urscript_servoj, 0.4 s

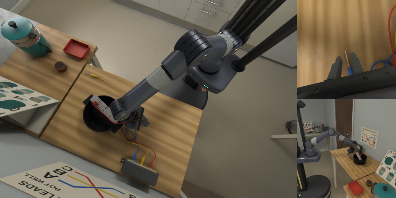R joints 13 65 48 20 87 42, 609 -51 33, -23 41 -88, 87 49 0, 26. Torso joints 498. Base. Camera 696 -11 751, -27 -14 -95, -67 74 7
servoj([0.2341, 1.1402, 0.8387, 0.3546, 1.5102, 0.7413])
rq_move(196)
set_torso([0.498])
set_base([0.000, 0.000, 0.0000])

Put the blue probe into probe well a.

servoj([0.2250, 1.1567, 0.8656, 0.3557, 1.4689, 0.7287])
set_base([0.000, 0.000, 0.0001])
